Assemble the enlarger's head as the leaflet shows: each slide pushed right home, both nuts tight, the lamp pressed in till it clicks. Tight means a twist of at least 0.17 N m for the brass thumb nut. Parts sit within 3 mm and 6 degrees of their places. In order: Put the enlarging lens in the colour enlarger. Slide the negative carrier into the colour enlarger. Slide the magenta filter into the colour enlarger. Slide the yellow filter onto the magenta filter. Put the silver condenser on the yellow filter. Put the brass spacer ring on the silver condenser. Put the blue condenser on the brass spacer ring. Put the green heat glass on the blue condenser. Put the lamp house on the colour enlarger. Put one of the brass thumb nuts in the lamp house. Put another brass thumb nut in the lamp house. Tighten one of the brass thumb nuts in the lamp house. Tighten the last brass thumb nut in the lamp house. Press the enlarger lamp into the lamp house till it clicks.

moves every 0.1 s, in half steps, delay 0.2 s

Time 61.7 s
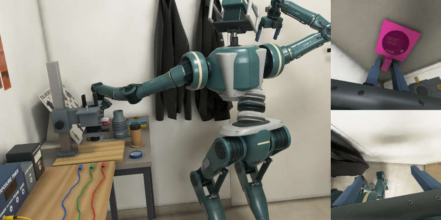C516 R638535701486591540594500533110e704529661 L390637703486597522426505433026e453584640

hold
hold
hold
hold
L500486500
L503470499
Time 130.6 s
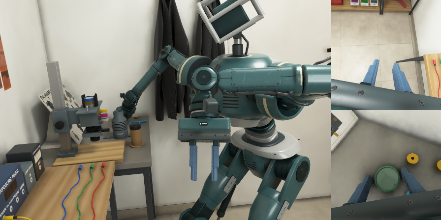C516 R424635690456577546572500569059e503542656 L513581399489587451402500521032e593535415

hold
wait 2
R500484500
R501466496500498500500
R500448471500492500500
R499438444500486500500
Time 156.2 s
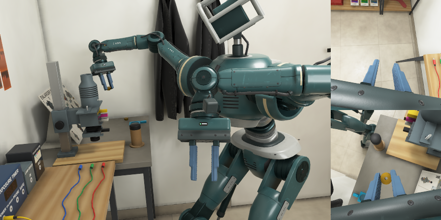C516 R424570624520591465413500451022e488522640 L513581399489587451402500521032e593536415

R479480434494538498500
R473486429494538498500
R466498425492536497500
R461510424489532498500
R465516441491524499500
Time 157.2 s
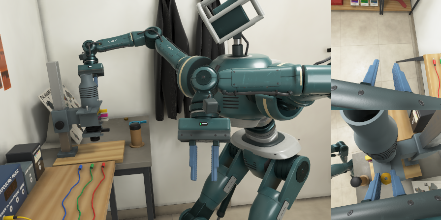C516 R412570597504587450400500493022e484517634 L513581399489587451402500521032e593536415

R498508503502500501500
R497516505
R498516503
R500510500
R501506496
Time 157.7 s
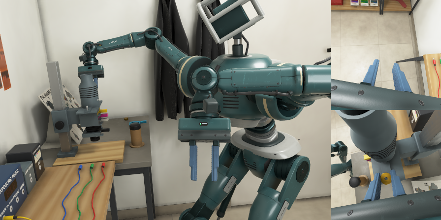C516 R412572598503587451400500493022e484518635 L513581399489587451402500521032e593536415

R501506496
R499506497
R500506500
hold
hold
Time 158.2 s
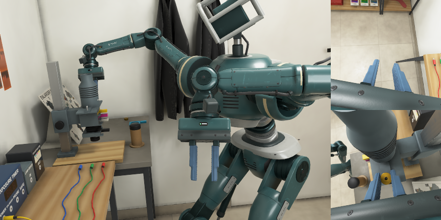C516 R412574597503587451400500493022e484518635 L513581399489587451402500521032e593536415

hold
R500506500
R500510500
R499510502
R499508502
R500506500
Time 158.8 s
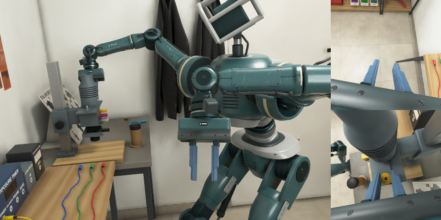C516 R412576597503587451400500493022e484519635 L513581399489587451402500521032e593536415

hold
hold
R501500503500500500519
hold
hold
hold
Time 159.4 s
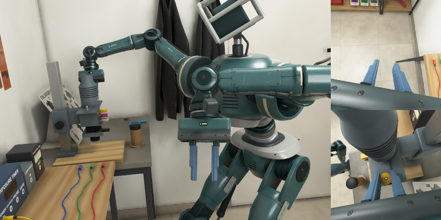C516 R412577597503587451400500493028e484519636 L513581399489587451402500521032e593536415

hold
hold
R500486507
R499472516
R500466526502492501500
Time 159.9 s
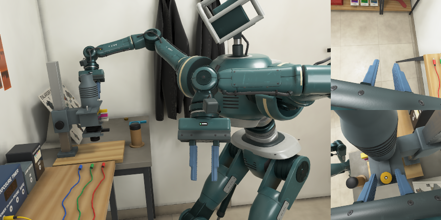C516 R412575598503587451400500493041e484519636 L513581399489587451402500521032e593536415

R501470534503484499500
R504484541506474499500
R508498546506466502500
R510508550506464502500
R512514551506464502503
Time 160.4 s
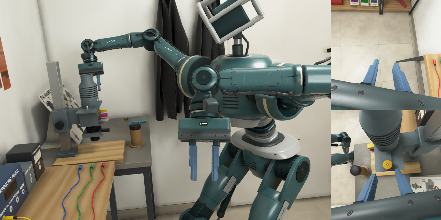C516 R413569608512589455403500474041e481520634 L513581399489587451402500521032e593536415

R512520551506462502500
R511524553505462503500
R511526553503464502500
R512526554503464502500
R512528554505462503500
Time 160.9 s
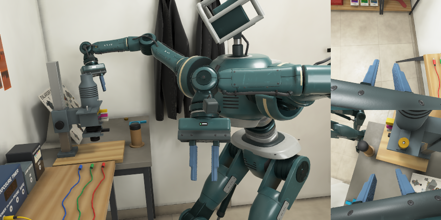C516 R416575623524591466418499442044e477525634 L513581399489587451402500521032e593536415

R512530554505462503500
R514532552503464502500
R514534552503464502503
R511532553502462504500
R511534553502462504500
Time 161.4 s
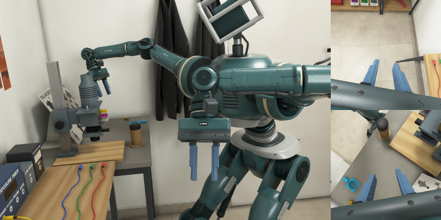C516 R419583637531592479444500417047e476530636 L513581399489587451402500521032e593536415

R511534553502462504500
R512534551501462503500
R510534550501464503500
R510534550502464504500
R510532550501462503500
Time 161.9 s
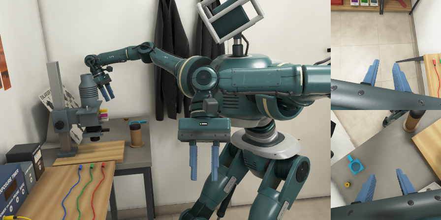C516 R422593652534594491477499403047e476535638 L513581399489587451402500521032e593536415

R510532547501462503500
R510534547501462503500
R508532546501462503500
R508532546501464503500
R508532546501464503500
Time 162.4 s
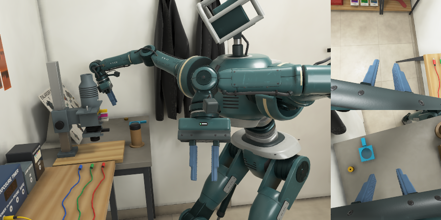C516 R425602666532595504513500401047e479539642 L513581399489587451402500521032e593536415

R509530544499462502500
R507530543499462502500
R506530542501464503500
R507528543501464503500
R507528540499462502500
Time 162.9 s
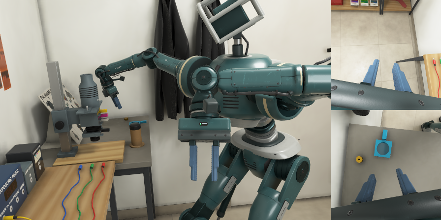C516 R427611679526595515550500413047e481542645 L513581399489587451402500521032e593536415

R505528539499462502500
R505526539499462502500
R507524540499464502500
R506524538499464502500
R505524537499462502500
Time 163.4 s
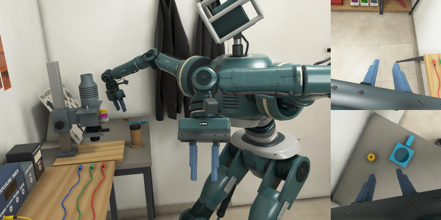C516 R429618690519596521575500434047e484544647 L513581399489587451402500521032e593536415

R505522537499462502500
R506522535497464501500
R506522535498464499500
R504520534500464500500
R502516526499470502500
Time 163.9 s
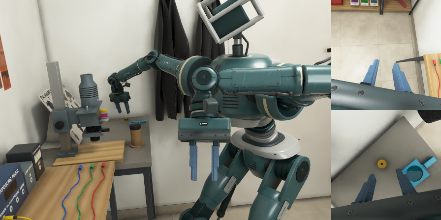C516 R431625701509596525595499467047e485547649 L513581399489587451402500521032e593536415

R502510518499478502500
R502506511500488500500
hold
hold
hold
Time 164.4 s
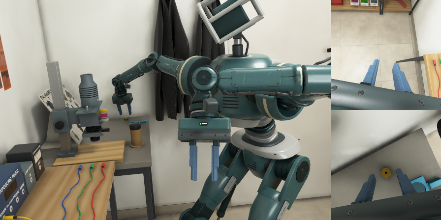C516 R431627704505597525598500481047e485548649 L513581399489587451402500521032e593536415

R499512502
R498524503
R499530502
R501528503
R502526501
R500522500
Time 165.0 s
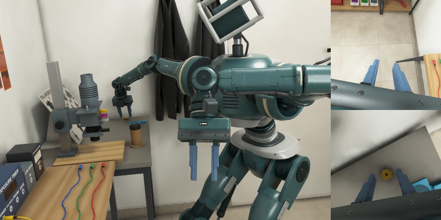C516 R431632705505597525598500481047e484553649 L513581399489587451402500521032e593536415

R500514500
hold
R500500500
R500500500500500500467
hold
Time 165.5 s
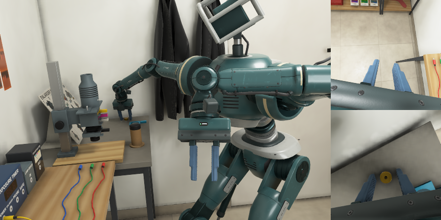C516 R431636705505597525598500481047e484555649 L513581399489587451402500521032e593536415

hold
hold
hold
hold
hold
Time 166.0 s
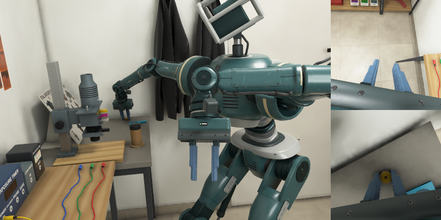C516 R431636705505597525598500481024e484555649 L513581399489587451402500521032e593536415

hold
R500484500
R501464496
R502440475503500499500
R503428452503498499500
R506420437503498499500
R507422428503498499500e533408486
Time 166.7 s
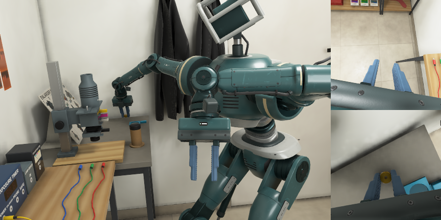C516 R431624699505596527598500482024e487541649 L513581399489587451402500521032e593536415

R507424423504498498500e532418480
R509426422504498498500
R509428417503498499500
R507430416503496499500
R509432415
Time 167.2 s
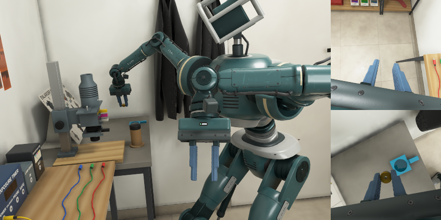C516 R433605680505595531599500484024e495518642 L513581399489587451402500521032e593536415

R509434415501498498500
R508436412503496499500e525458473
R507440409501496498500e530480494
R506442408501496498500e529500514
R507442406501494498500e521512523
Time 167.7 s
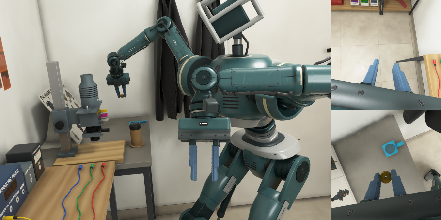C516 R436586654504594535599500488024e503505635 L513581399489587451402500521032e593536415

R507444406500494500500e509520523
R507446406502496501500e496514509
R506448403501496498500e483508501
R506450403501494498500e475502491
R506452403500494500500
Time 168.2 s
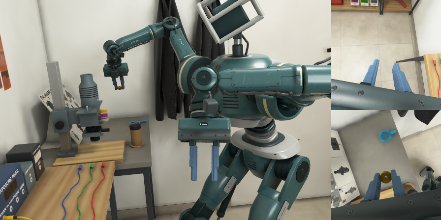C516 R438572630502593537600500492024e504508639 L513581399489587451402500521032e593536415

R506454401500494500500
R504456400498494499500e467478459
R502458398498494499500e464484460
R501460397497494501500e465480451
R499464396497492501500e461484446
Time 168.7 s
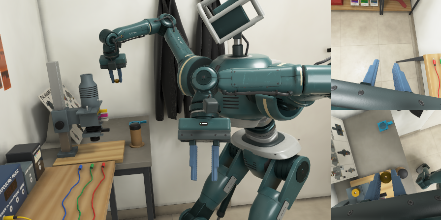C516 R440559603500592539600500499024e497503629 L513581399489587451402500521032e593535415

R496466394497490501500e454492446
R493472395498490499500e453496440
R488478394496488499500e451500436
R480486393494484498500e449506435
R466502399493480500500e445516435
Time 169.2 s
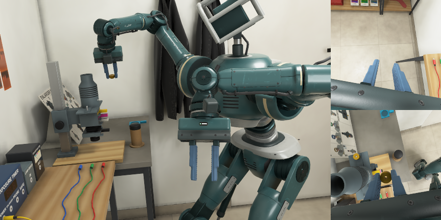C516 R439550574497592538600500508024e485500612 L513581399489587451402500521032e593536415

R453522411491478499500e441530444
R437546446489476498500e448540470
R426566485489476498500e457544496
R426574518489478498500
R432570537489482498500
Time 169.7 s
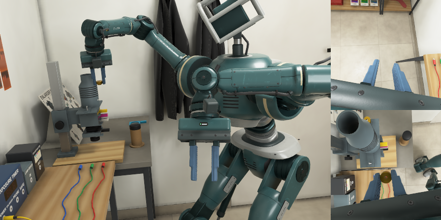C516 R426558553491595530595499530024e471508600 L513581399489587451402500521032e593536415

R451552537493488500500
R470532528496492499500
R487514513
hold
hold
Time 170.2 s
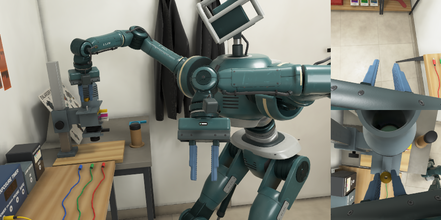C516 R414570560490597523591500541024e467515606 L513581399489587451402500521032e593536415

R500500500
R500502500
R500508500
R501514498
R501516498
R500514500
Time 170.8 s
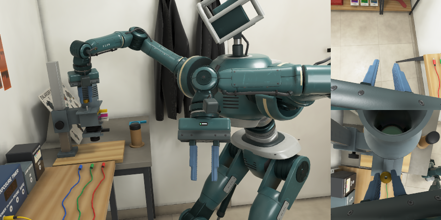C516 R414573560490597523591500540024e466515606 L513581399489587451402500521032e593536415

R499510502
R501506503
R501506503
R500506500
hold
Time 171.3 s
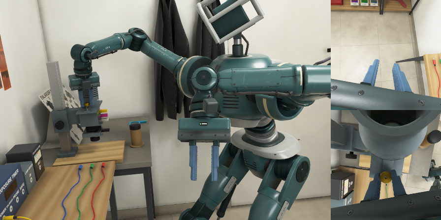C516 R414575560490597523591500540024e466516607 L513581399489587451402500521032e593536415

hold
hold
R500504500
R500508500
R500510500
R500510500
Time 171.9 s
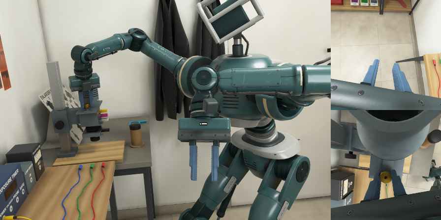C516 R414577560490597523591500540024e466517607 L513581399489587451402500521032e593536415

hold
hold
hold
R500500500500500500517
hold
hold
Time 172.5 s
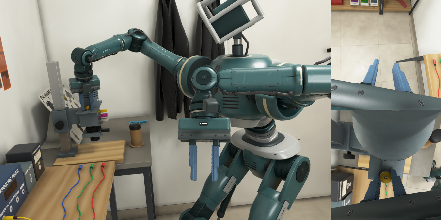C516 R414578560490597523591500540024e465517607 L513581399489587451402500521032e593536415

hold
hold
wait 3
R501484496 L503502509
R506466492 L509504523
R519452489498508499500 L517508543
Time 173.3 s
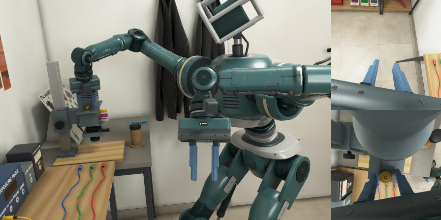C516 R414576560490597523592500540041e466517607 L513581400489587451402500521032e593536415

R535446490497516498500 L524514559
R557454497494526498500e520484520 L528514566
R579470504494534498500e525488538 L526514565
R590486512494538498500e528492545 L519510548
R597500513497538498500 L512506529
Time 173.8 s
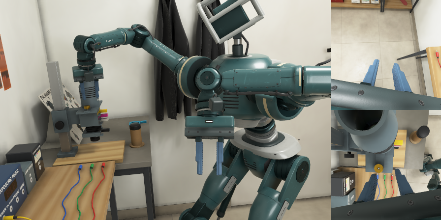C516 R424565558494598521597500526041e471512610 L519584414489586451402500521032e595536415

R602510517499538497500 L506504513
R604516521501538498500
R601518521503538499500 L500500500
R598520522504538498500
R597520523505538496500
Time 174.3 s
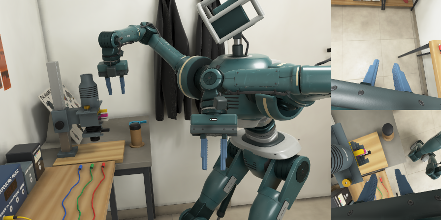C516 R452566563501598521600501490041e480511623 L521585420489587451402500521032e595536415

R590516523505536496500e521506530
R570512517505528496500
R547508512502520497500
R524506507502512497500
R508502503
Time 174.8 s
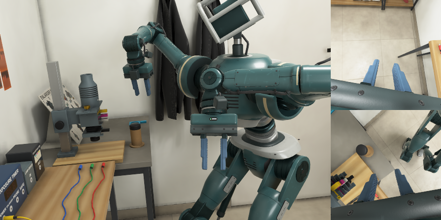C516 R475570569510597523591500459041e485512630 L521585420489587451402500521032e595536415

hold
hold
B501501498
B504504491
B509508482
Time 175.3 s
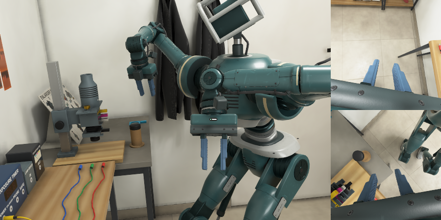C516 R476571570511597523590500456041e486511630 L520585419489587451402500522032e595536414

B515512473
B520515464
B524518456
B528522449
B532525442
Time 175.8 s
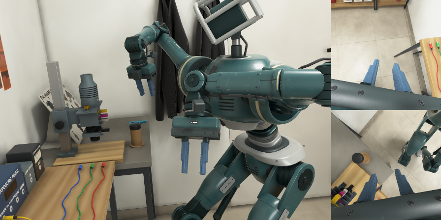C516 R476571569514597522585500447041e492512629 L503585415484587453405500533032e576536402

B535527436
B538528430
B540530426
B542531424
B543532422
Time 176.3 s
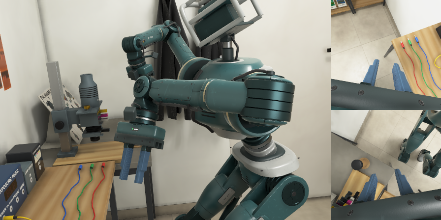C516 R476571569519597517568500427041e506512622 L463585413472587459417500555032e530536382

B544532421
B544532421
B543531422
B541530425
B539529428
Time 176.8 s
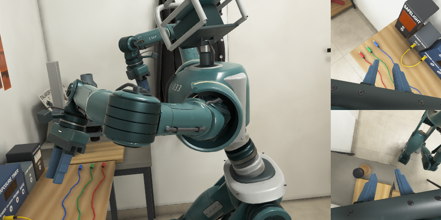C516 R475571569523597511543500410041e520512610 L415585424461587469437500578032e470536374

B537528433
B534525439
B530523445
B526520452
B521517460
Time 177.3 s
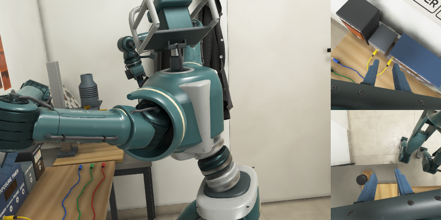C516 R474571569525597505519500402041e528512598 L380585443455587479459500591032e421536381

B517513468
B512510477
B507506486
R501500498
hold
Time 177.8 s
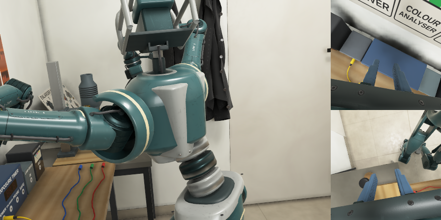C516 R474571569526597502508500400041e531512592 L367585455453587485469500595032e400536388

hold
hold
R497498501500502500500 L501500503
R489492509500508500500 L508496513500506500500
R477484521501516503500 L519492529500514500500
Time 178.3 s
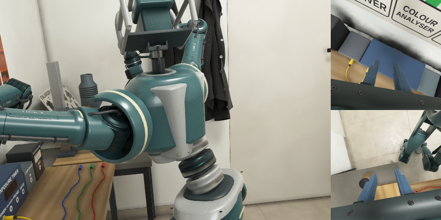C516 R473570569526597502507500400041e531511591 L367585455452587485470500595032e400535389

R463478531501526503500 L531484554501524498500
R455474540501534503500 L542478571499530497503
R449474545501538503500 L548474580499534497500
R449476545501538503500 L550472584501536496500e489464553
R450480543501536503500 L549470582501536496500e492462555
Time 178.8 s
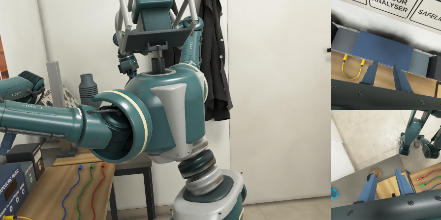C516 R462564579523597494478500402041e525507590 L378580473452587498496500600035e397530398

R451484542502536501500 L548470584501536496504e493468558
R452490540502538501500 L548474584501536496500e494474560
R450492539502538501500e457502503 L548474584499536494500e495478562
R451494535502536501500e457510510 L546476586499536494500e498480565
R450498532500536500500e458516513 L545478585499536494500
